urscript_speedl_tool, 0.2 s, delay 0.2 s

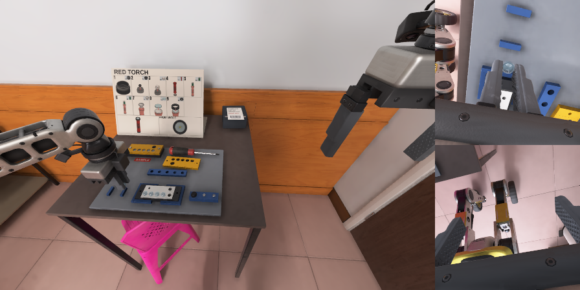R 221 148 163, 0 100 0, 100 0 -6, 110. L -287 395 280, 0 100 0, 6 0 100, 14. Base. Camera 462, 0 66 76, 100 0 0

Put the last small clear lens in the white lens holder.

speedl(in_tool([0.000, 0.000, 0.000, 0.00, 0.00, 0.00]), a=5) # right
rq_move(0) # right
speedl(in_tool([-0.201, -0.016, -0.002, 0.00, 0.00, 0.00]), a=5) # left
rq_move(235) # left
set_base([0.000, 0.000, 0.00])
